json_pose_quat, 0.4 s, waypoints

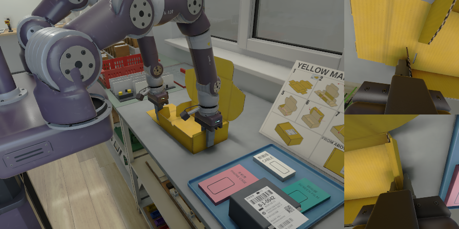R 473 -102 807, 0 0 -100, -2 -100 0, 13. L 432 171 806, 3 0 -100, 0 -100 0, 0. Base. Camera -6 -657 1323, 45 75 -48, 84 -55 -6
{"right": {"position": [0.473, -0.102, 0.807], "rotation": [0.001, 1.000, -0.009, -0.001], "gripper": 0.013}, "left": {"position": [0.432, 0.171, 0.806], "rotation": [0.002, 1.000, -0.002, 0.017], "gripper": 0.000}, "base": [0.000, 0.000, 0.000]}

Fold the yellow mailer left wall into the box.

{"right": {"position": [0.472, -0.103, 0.802], "rotation": [0.001, 1.000, -0.004, -0.001], "gripper": 0.000}, "left": {"position": [0.444, 0.106, 0.807], "rotation": [0.003, 1.000, -0.002, 0.020]}}
